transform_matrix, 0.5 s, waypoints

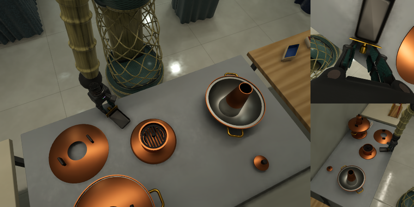R 621 -345 25, 10 5 -99, 41 -91 0, 38. Base. Camera 1075 -313 882, -39 20 -90, 42 91 2
matrix: 0.909 0.405 0.095 0.621 0.403 -0.914 0.046 -0.345 0.105 -0.003 -0.994 0.025; gripper: 0.038
base: 0.000 0.000 0.000

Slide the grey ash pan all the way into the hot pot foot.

matrix: 0.910 0.403 0.097 0.628 0.400 -0.915 0.044 -0.342 0.107 -0.001 -0.994 0.020; gripper: 0.000
